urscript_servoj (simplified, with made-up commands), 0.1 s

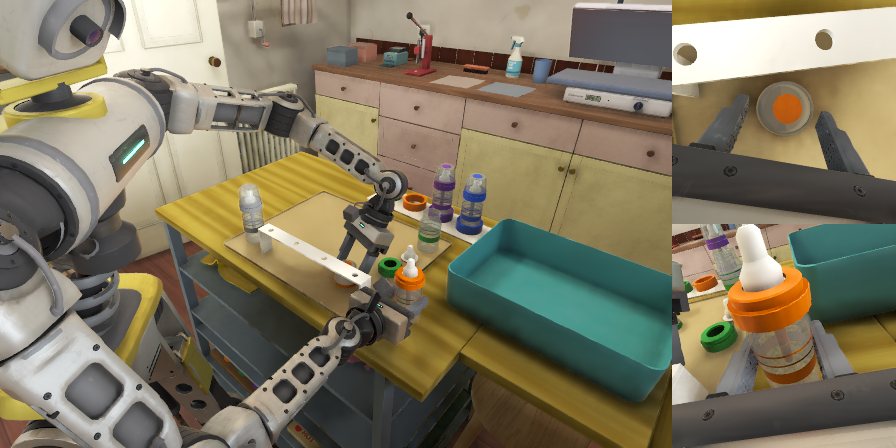R joints 24 10 -59 77 -41 -10 -112, 509 102 54, 71 67 -19, 69 -73 0, 50. L joints 70 42 -96 75 -76 83 -125, 403 224 33, -44 -19 -88, -41 91 1, 68. Torso joints 460. Base. Camera 337 -503 603, 4 85 -53, 100 -6 -2
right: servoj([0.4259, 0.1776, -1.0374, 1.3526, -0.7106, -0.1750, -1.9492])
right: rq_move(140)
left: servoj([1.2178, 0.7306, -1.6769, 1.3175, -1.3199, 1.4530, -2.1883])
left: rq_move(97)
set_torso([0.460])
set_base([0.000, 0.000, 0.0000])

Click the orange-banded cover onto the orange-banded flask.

right: servoj([0.4272, 0.1767, -1.0389, 1.3500, -0.7093, -0.1759, -1.9492])
right: rq_move(162)
left: servoj([1.1983, 0.7258, -1.6811, 1.3165, -1.3288, 1.4306, -2.1885])
set_base([0.000, 0.000, -0.0003])
